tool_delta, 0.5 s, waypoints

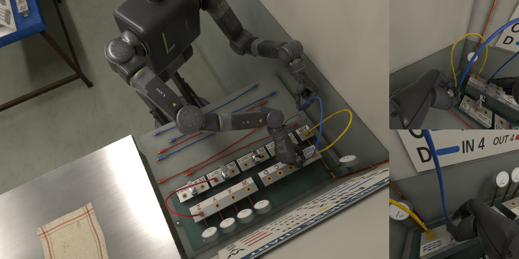R 358 931 233, 69 72 -11, -16 0 -99, 2, tips 26 41 120, 15 69 127, 7 45 63, -10 43 56, -22 41 51. L 380 882 444, -20 72 -67, -96 -1 28, 1, tips 15 -37 125, 16 -60 126, 7 -45 63, -10 -43 56, -22 -42 51. Base. Camera 1076, -6 93 37, 100 7 0

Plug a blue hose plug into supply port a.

R500500500499500499518t489482505i500502499m499499510r500498508l501498506 L500499501500500500499t502482493i503518493m500501501r500500500l501500500 B500500500
